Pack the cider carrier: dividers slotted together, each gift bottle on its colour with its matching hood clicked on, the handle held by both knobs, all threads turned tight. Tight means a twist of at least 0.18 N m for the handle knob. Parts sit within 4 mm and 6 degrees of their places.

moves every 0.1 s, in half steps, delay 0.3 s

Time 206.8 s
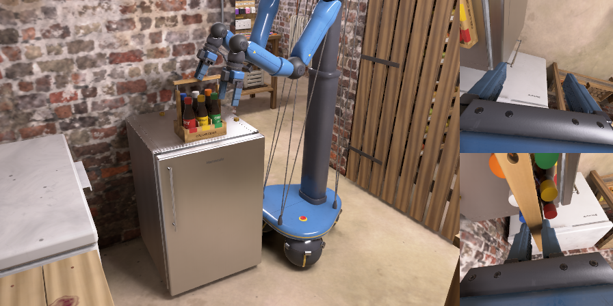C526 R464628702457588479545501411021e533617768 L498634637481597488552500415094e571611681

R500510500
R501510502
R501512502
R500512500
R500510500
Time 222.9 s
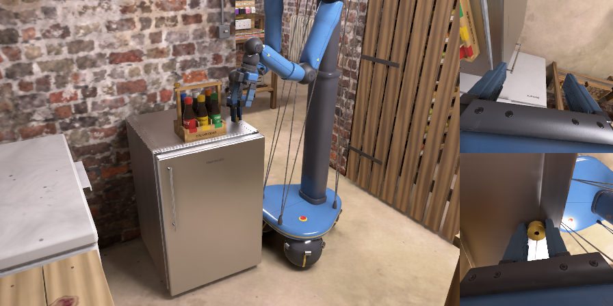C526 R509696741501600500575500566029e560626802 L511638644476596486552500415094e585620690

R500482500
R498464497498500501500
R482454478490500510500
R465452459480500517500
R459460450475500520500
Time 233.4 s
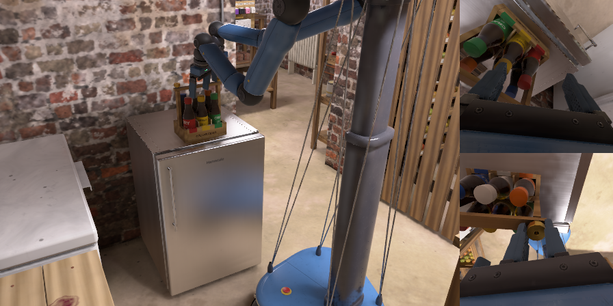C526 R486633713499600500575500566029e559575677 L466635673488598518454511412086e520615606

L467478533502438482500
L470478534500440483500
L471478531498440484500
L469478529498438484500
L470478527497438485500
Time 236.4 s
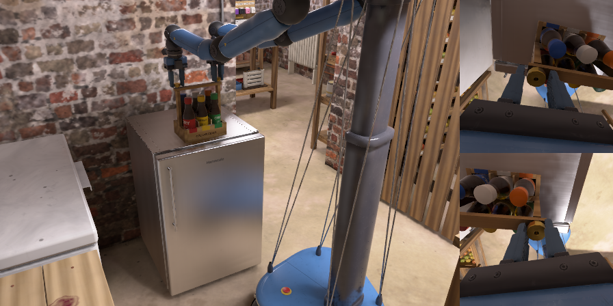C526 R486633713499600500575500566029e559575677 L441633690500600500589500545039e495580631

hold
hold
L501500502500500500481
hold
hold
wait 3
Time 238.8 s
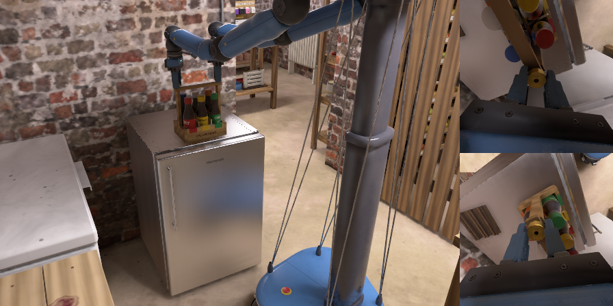C526 R487633713500600500496500400029e558574677 L441634690500600500465500406029e495579631

R503502500500606500500 L502496499500606500500
R503502500500606500500 L503496500500606500500
R503502500500606500500 L501496502500606500500
R503502500501606502500 L501496502500608500500
R503502500500606500500 L502496499500608500500
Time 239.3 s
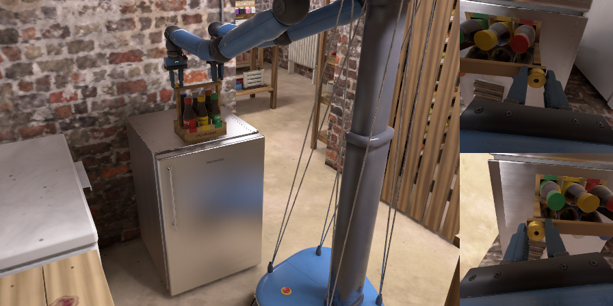C526 R487633713500600500413500450029e558574677 L441634690500600500402500481029e495580631

R503502500500606500500 L502496499500606500500
R503502500500604500500 L502496499500606500500
R503502500500604500500 L502496499500606500500
R503502500500606500500 L502496499500606500500
R503502500500606500500 L500496500500608500500
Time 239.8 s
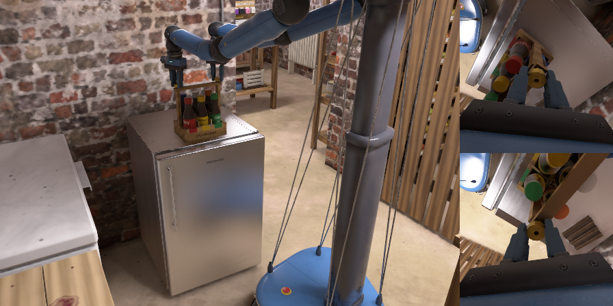C526 R487633713500600500412500548029e558574677 L441634690500600500433500574029e495580631

R503502500500604500500 L502496499500608500500
R503502500500604500500 L502496499500606500500
R503500500500580500500 L502496499500580500500
R503500500500538500500 L502496499500538500500
hold
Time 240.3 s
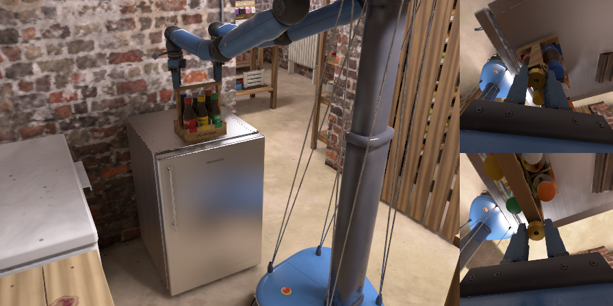C526 R486633713500600500493500600029e558574677 L441634690500600500530500596029e495580631

hold
R503502500500500500510 L502496499500500500510
hold
hold
hold
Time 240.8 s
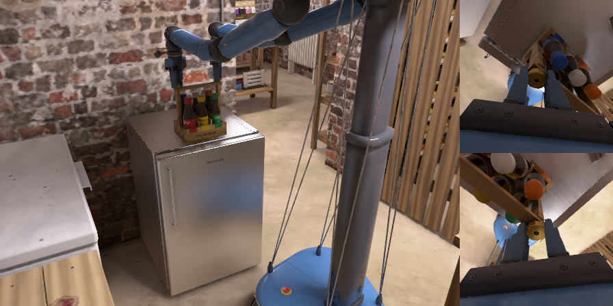C526 R486633713500600500520500598029e558574677 L441634690500600500554500584029e495580631

L501500502
hold
R500498500500492500500 L500500500500494500500
R500498500500456500500 L502500499500456500500
R500498500500418500500 L502500499500418500500
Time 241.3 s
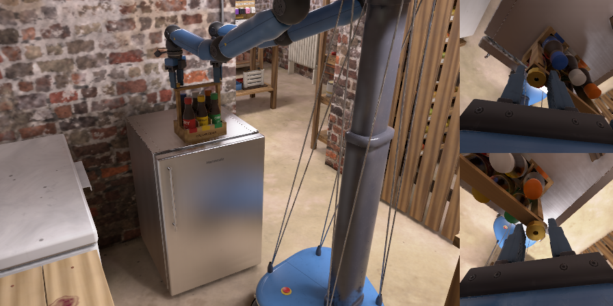C526 R487634713500600500520500598039e558574677 L441633691500600500554500584039e495580631

R502498499500402500500 L502498499500402500500
R502498499500398500500 L500498500500398500500
R500500500500398500500 L500500500500398500500
R500500500500398500500 L500500500500398500500
R500498500500398500500 L500500500500398500500
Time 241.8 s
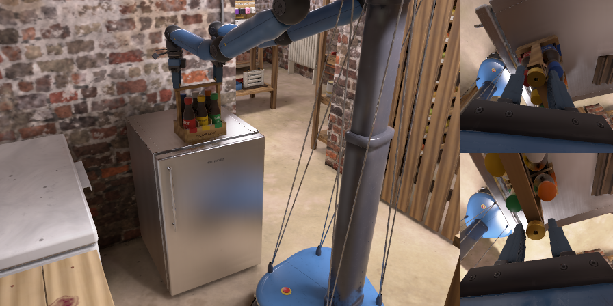C526 R487634713500600500450500587039e558574677 L441633690500600500485500599039e495580631

R500498497500398500500 L502498499500398500500
R500500497500398500500 L502498499500398500500
R502500499500398500500 L502500499500398500500
R500498500500400500500 L500498500500400500500
R500500500500398500500 L500498500500400500500
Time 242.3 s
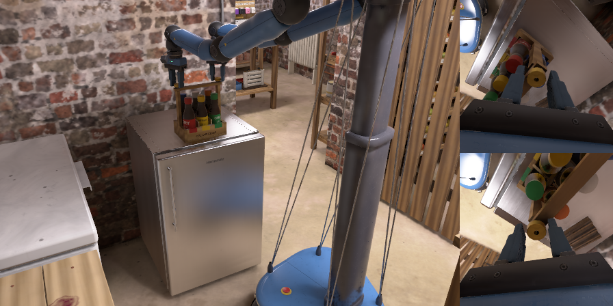C526 R487634713500600500400500507039e558574677 L441633690500600500409500542039e495580631

R500500500500398500500 L500500500500398500500
R500500500500398500500 L502500499500398500500
R500498500500398500500 L500498500500398500500
R502498499500400500500 L500498500500398500500
R502498499500400500500 L502498499500398500500
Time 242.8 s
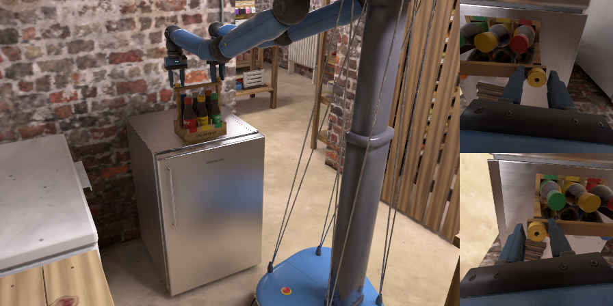C526 R487634713500600500439500421039e558574677 L441633690500600500414500448039e495580631

R502500499500398500500 L502500499500398500500
R500498500500398500500 L500500500500398500500
R500498500500398500500 L500500500500398500500
R500498500500398500500 L502500499500398500500
R502500499500398500500 L502500499501398502500
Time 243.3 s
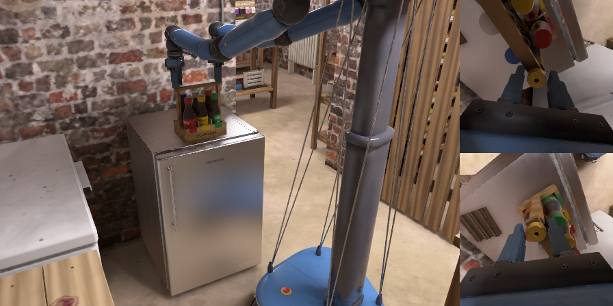C526 R487634713500600500532500405039e558574677 L441633691500600500496500400039e495579632

R500500500500398500500 L500498500501400502500
R500500500500398500500 L500498500500400500500
R500498500500398500500 L500498500500398500500
R502500499501400502500 L500500500500398500500
R502500499501398502500 L502500499500398500500
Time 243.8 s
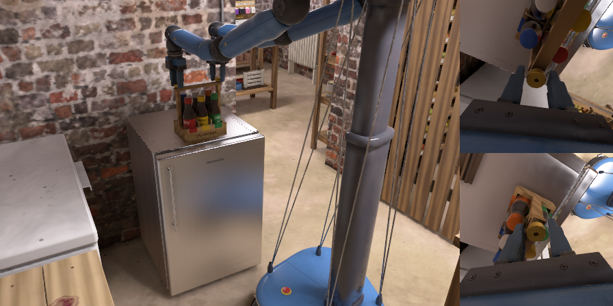C526 R487634713500600500594500465039e558574677 L441633691500600500574500433039e495580631

R502500499500404500500 L502498499500406500500
R500498500500442500500 L502498499500442500500
R500498500500482500500 L499498498501480502500
hold
R500498500500500500481 L500500500500500500480
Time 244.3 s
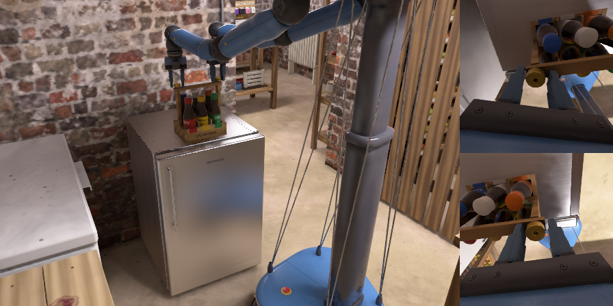C526 R487634713500600500584500554039e558574677 L441633690500600500598500520039e495579631

hold
hold
hold
hold
R503500500
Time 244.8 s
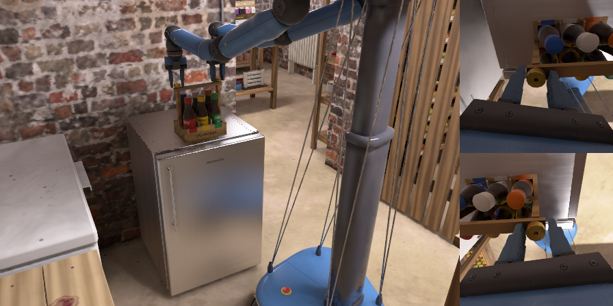C526 R487633713500600500583500555038e558574677 L441633690500600500598500522030e495580631

R503500500500508500500 L502498499500508500500
R503500500500544500500 L502498499500544500500
R503500500500582500500 L502498499500582500500
R503500500500598500500 L502498499500598500500
R503500500500602500500 L502498499500602500500
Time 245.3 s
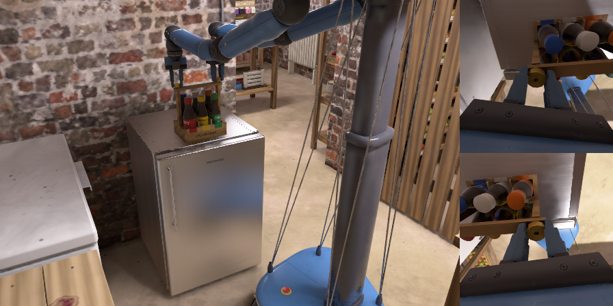C526 R486633713500600500587500549029e558574677 L441633690500600500599500514029e495580631

R503500500500604500500 L502498499500602500500
R503500500500602500500 L500498500500602500500
R503500500500602500500 L500498500500602500500
R503500500500602500500 L500498500500602500500
R503500500500602500500 L500498500500602500500
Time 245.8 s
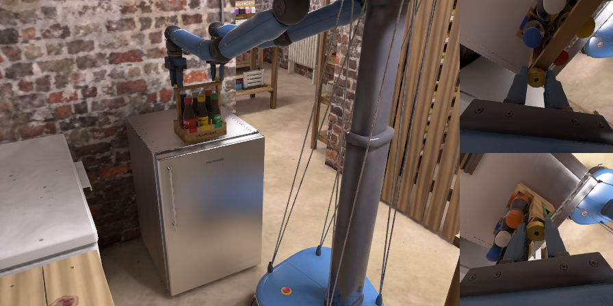C526 R487634713500600500591500458029e558575677 L441633690500600500570500428029e495580631

R503500500500604500500 L500498500500602500500
R503500500500602500500 L500498500500602500500
R503500500500602500500 L500498500500602500500
R503500500500604500500 L500498500500602500500
R503500500500602500500 L500498500500602500500
